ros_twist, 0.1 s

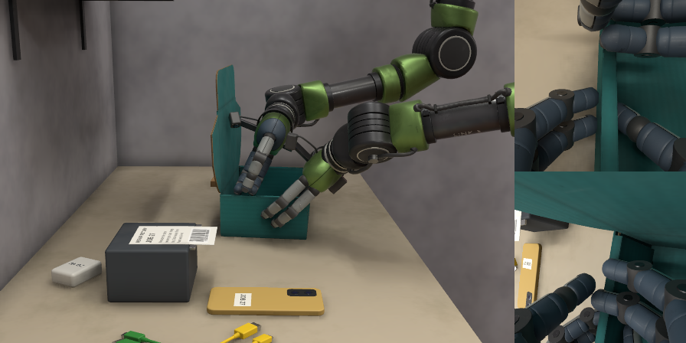R 501 81 90, 32 64 -70, 25 -77 -59, 0, tips 0 -12 146, 12 10 146, -12 0 141. L 454 88 43, 70 -3 -71, -5 -100 -1, 6, tips 0 15 145, 12 -9 146, -12 -8 144. Base. Camera 381 1118 363, 10 -97 -23, -100 -10 0

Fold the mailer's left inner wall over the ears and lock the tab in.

right_twist: {linear: {x: 0.002, y: 0.005, z: 0.025}, angular: {x: 0.00, y: 0.00, z: 0.00}}
right_gripper: {position: 0.037}
right_thumb: {thumb_x: 0.000, thumb_y: 0.000, thumb_z: 0.000}
right_index: {index_x: 0.000, index_y: 0.000, index_z: 0.000}
right_middle: {middle_x: 0.000, middle_y: 0.000, middle_z: 0.000}
left_twist: {linear: {x: 0.000, y: 0.000, z: 0.000}, angular: {x: 0.00, y: 0.00, z: 0.00}}
left_gripper: {position: 0.001}
left_thumb: {thumb_x: 0.000, thumb_y: 0.000, thumb_z: 0.000}
left_index: {index_x: 0.000, index_y: 0.000, index_z: 0.000}
left_middle: {middle_x: 0.000, middle_y: 0.000, middle_z: 0.000}
cmd_vel: {linear: {x: 0.000, y: 0.000}, angular: {z: 0.00}}
